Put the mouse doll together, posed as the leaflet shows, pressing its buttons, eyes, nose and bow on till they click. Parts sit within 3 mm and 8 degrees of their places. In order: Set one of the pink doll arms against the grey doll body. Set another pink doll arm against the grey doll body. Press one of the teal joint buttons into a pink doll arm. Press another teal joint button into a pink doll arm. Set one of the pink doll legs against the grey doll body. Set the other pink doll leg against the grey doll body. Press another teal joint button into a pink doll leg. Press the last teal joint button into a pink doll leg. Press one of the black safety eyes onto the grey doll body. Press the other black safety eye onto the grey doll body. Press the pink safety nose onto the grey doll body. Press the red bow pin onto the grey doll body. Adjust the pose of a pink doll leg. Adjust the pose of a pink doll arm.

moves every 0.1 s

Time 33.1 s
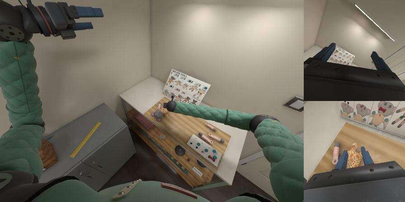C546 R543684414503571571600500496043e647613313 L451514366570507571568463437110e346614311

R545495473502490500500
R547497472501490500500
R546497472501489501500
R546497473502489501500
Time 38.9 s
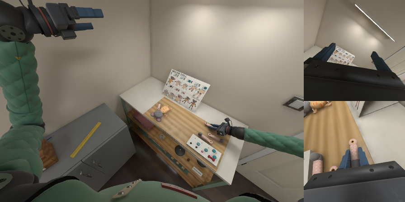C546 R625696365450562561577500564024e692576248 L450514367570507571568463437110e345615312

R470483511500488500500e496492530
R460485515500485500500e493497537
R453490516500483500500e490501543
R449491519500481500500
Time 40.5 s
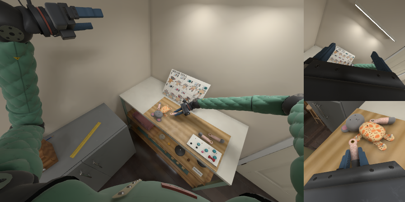C546 R552691392421562494492500600024e659579317 L451514366570507571568463437110e346614310

R494499502500497500500
R498499499
hold
hold
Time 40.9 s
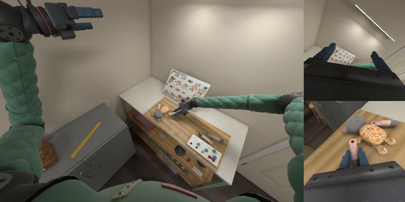C546 R550691393422562492490500599024e657579319 L451514366570507571568463437110e346614310

hold
hold
R501499499
R502499499
hold
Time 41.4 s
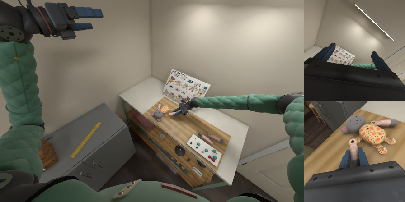C546 R551691393422562492490500599024e657580319 L451514366570507571568463437110e346614310

hold
hold
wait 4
R492500502
R484502504500499500500
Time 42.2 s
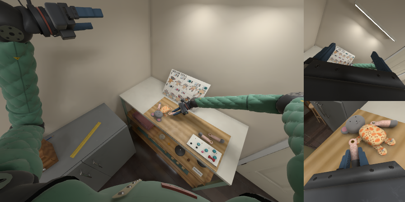C546 R548692394422561492490500599024e656580320 L451514366570507571568463437110e346614311

R481504504
R485505503
R491505501
R497504500
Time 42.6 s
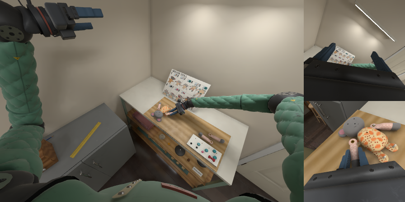C546 R543694395422562491489501599024e652583323 L451514366570507571568463437110e346614310

R500504500
R500506499
R500508499e491508505
R501509499
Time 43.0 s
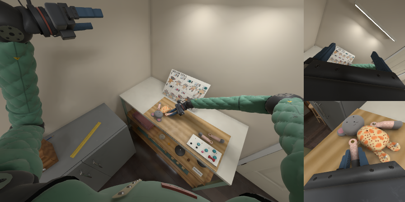C546 R543698395421561491489500599024e651585324 L451514366570507571568463437110e346615311

R501508499
R500503499
R501500499
hold
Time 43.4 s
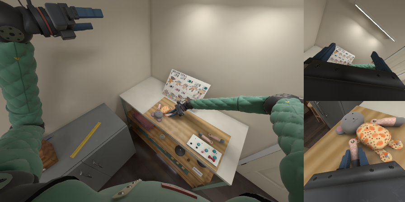C546 R543699395422562491489500599024e650586324 L451514366570507571568463437110e346615310

hold
hold
R500499499500500500515
hold
hold
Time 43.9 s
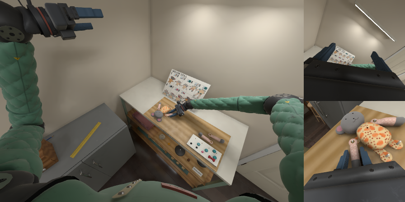C546 R543700395422562491489501599039e650586324 L451514366570507571568463437110e346615310

hold
R501498499
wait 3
R500496499
R500492499
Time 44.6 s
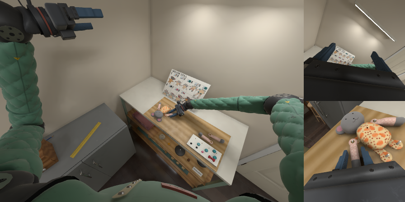C546 R543699395422562491489501599039e650586324 L451514366570507571568463437110e346615310

R502487498500502500500
R503483495500505500500
R506481489500509500500
R510480484500513500496
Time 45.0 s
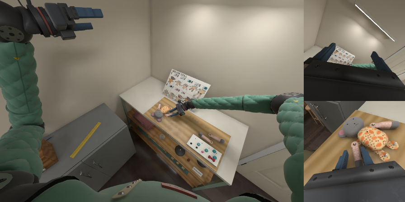C546 R544693393421562496496501600039e655581320 L451514366570507571568463437110e346615310

R515483477500517500500
R518486472500518500500
R519489470500519500500e527486471
R519492469500519500500e523489473
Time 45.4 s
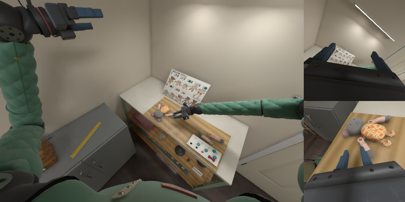C546 R551687383423562517522500598035e668574309 L451514366570507571568463437110e346615311

R520494469500520500500
R521496468500520500500
R520496468500520500500
R521497468500520500500
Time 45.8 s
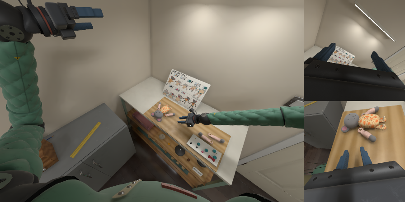C546 R559685371431562538549500587035e677570295 L451514366570507571568463437110e346614311

R521498468500519500500
R521499467500519500500
R521500467500519500500
R521501466500520500500
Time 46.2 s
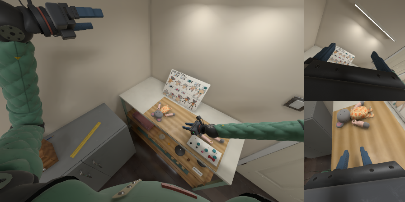C546 R568685357445562556572500570035e685571280 L451514366570507571568463437110e346615311

R521501468500520500500
R522502467500520500500
R522503467501519500500
R521504466501519500500
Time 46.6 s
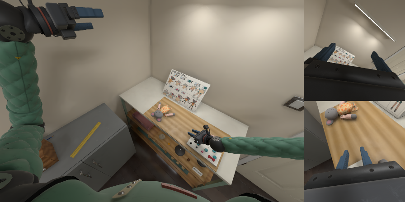C546 R578686344463562570588500547035e689575266 L451514367570507571568463437110e346615312

R521504467500520500500
R522506467500520499500
R519506470500518499500
R516506474500515500500
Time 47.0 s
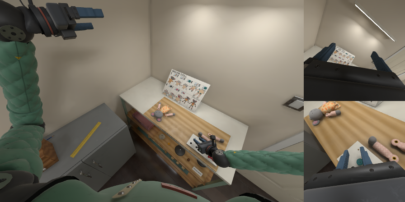C546 R587689331484562577598500521035e690579258 L451514367570507571568463437110e346615312

R512504480500511500500
R507503487500507499500
R503501494500504499500
hold
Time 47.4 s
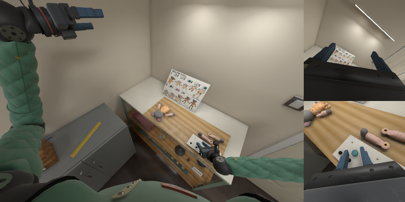C546 R590690326493562578600500509035e690581256 L451514367570507571568463437110e346615312

hold
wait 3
R499499499
R498499499
hold
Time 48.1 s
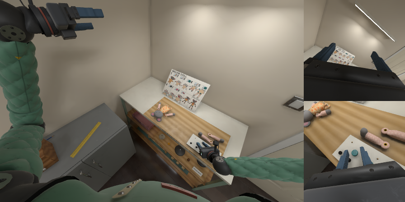C546 R590690326493562578600500509035e690581256 L451514367570507571568463437110e346615312

hold
hold
R498503503
R497507507
R497509506
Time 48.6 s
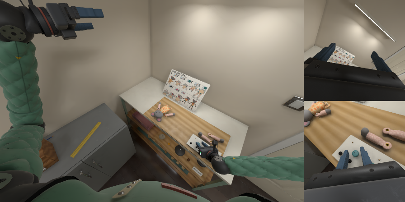C546 R589692327493562578600500509035e690582258 L451514367570507571568463437110e346615312

R498507502
R499506500
R500505499
R500503499
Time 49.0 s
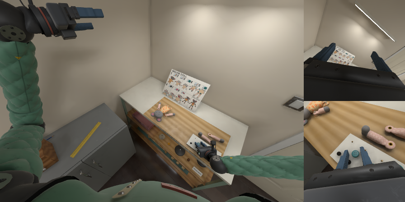C546 R589695328493562578600500509035e689584259 L451514367570507571568463437110e346615312

hold
hold
R500500499500500500465
hold
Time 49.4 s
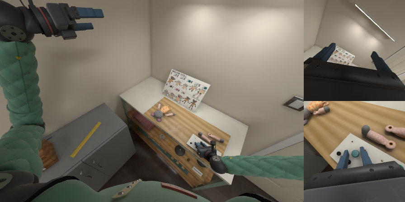C546 R589696328493561579600500509025e689584260 L451514367570507571568463437110e346615312

hold
hold
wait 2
R499497499
R498494500500499500500e500496504
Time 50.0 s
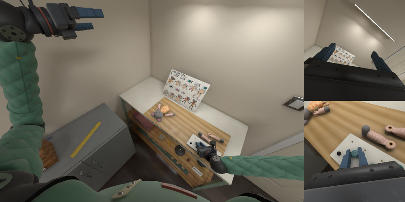C546 R589695328493561579600500509022e689584260 L451514367570507571568463437110e346615312

R494488505500498500500e500494506
R490485512500496500500e499494509
R482485522500494500500e496497518
R475486530500492500500
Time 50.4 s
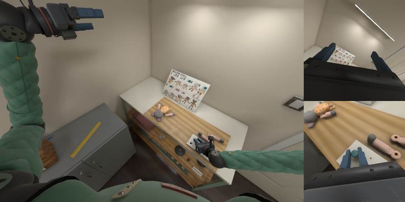C546 R585691333489562578599500514021e688582263 L451514367570507571568463437110e346615312

R468488537500491500500
R467491539500491500500
R466493541501490500500
R466495540500490500500e482501544
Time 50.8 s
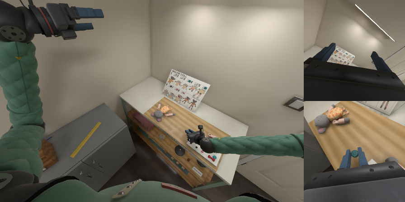C546 R570687351477561576596500529021e683584277 L451514367570507571568463437110e346615311

R467497539500490500500e480499545
R466497541500490500500e478498546
R466498541500490501500e476498545
R466499540500490500500
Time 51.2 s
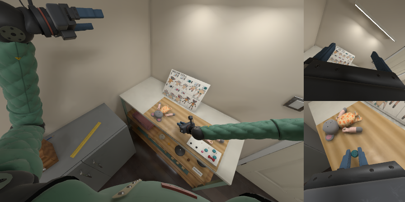C546 R556687369466561571591500542021e675583294 L451514366570507572568463437110e346615311

R466500540500490500500
R467501539500491500500
R472501534500492500500
R475501530501492500500
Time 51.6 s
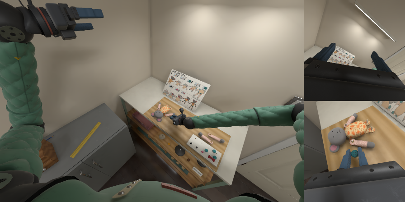C546 R543688384458562566584500554021e665582310 L451514366570507571568463437110e346615311

R483501520501494500500
R490501512
R496499505500499500500
hold
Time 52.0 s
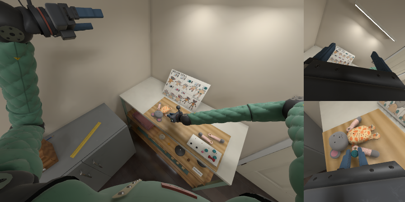C546 R539689389455561565582500558021e660582315 L451514366570507571568463437110e346615311

hold
R501499499
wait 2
R501499499
R502499499
hold
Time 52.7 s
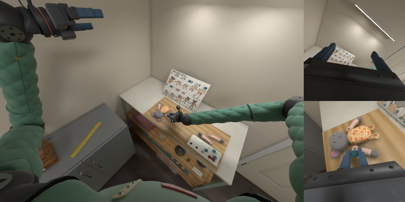C546 R539689389455561565582500557021e660582315 L451514366570507571568463437110e346615311

hold
hold
hold
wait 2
R495500506
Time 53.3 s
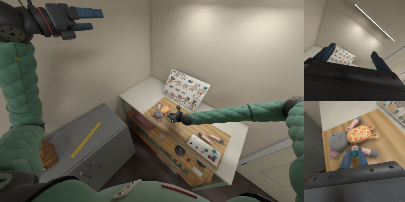C546 R539689390455561565582500557021e660582315 L451514366570507571568463437110e346615311

R490502514
R488504516
R490505513
R495505506
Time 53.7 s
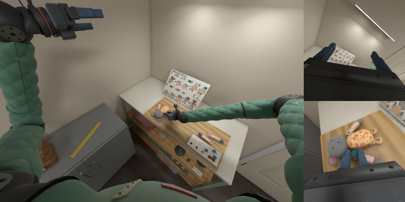C546 R535692396455561565582500557021e655584320 L451515366570507571568463437110e346615310

R498505501500500501500
R500505499
R501505499
R501506499
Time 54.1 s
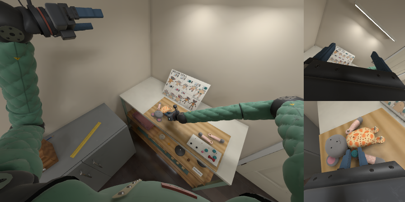C546 R534694396454561565582500558021e654586320 L451514366570507571568463437110e346615311

R501507499
R501506499
hold
R501499499
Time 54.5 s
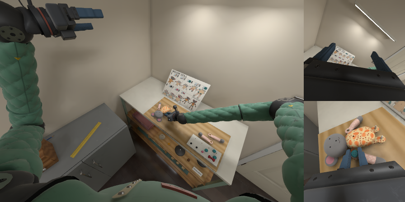C546 R535696396454561565582500558021e654588320 L451514366570507571568463437110e346615311

R501496499
R501493499
R501492498
hold
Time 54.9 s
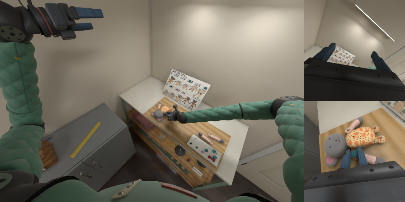C546 R535694396454561565582500557021e654586320 L451514366570507571568463437110e346615310

hold
hold
R501498500
hold
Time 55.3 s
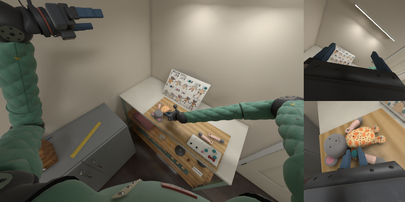C546 R535693396454561565582500558021e654586320 L451514366570507571568463437110e346615311

hold
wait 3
R500498498
hold
hold
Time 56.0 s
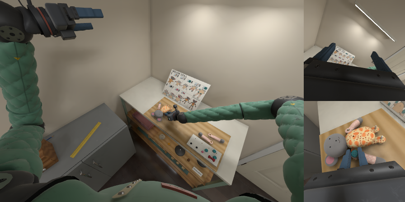C546 R535693396454561565582500557021e654586320 L451514366570507571568463437110e346615311

hold
R501500499
R501503499500500500516
hold
hold
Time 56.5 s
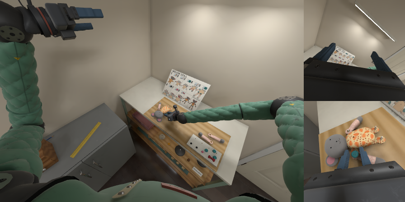C546 R535695396454561564582500558038e654586320 L451514366570507571568463437110e346615311

hold
hold
hold
R501496499
R502493497500501500500
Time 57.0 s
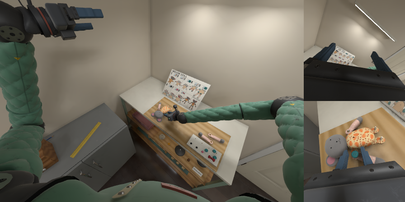C546 R535694396454561565582500557037e654586320 L451514366570507571568463437110e346615311

R506490492500503500500
R512488485500505500497
R520489475500508500500e515496486
R527491467500511500500
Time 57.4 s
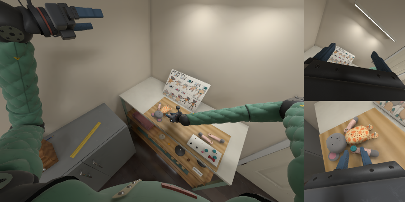C546 R541689388461562568587500550034e659584316 L451514366570507571568463437110e346615310

R531494461500513500500
R533495459500513500500
R534497458500514500500
R534498458500514500500
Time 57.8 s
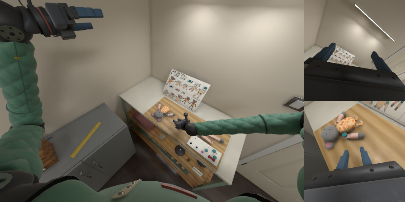C546 R554688372475562575595500532034e669586302 L451514366570507571568463437110e346615311

R534499457501514500500
R535499457501514500500e517504469
R533499458500514500500
R534500458500514500500
